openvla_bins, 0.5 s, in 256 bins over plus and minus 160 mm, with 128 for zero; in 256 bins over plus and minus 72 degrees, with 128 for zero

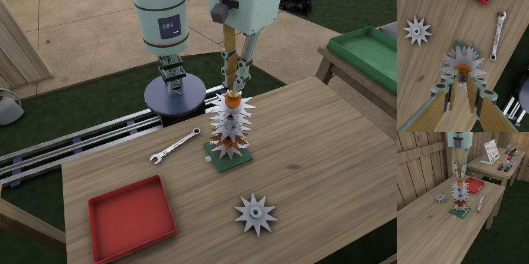R 96 -137 607, 4 61 79, -64 -59 49, 18. Camera 741, -4 -62 -79

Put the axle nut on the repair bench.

161 132 114 128 128 128 18
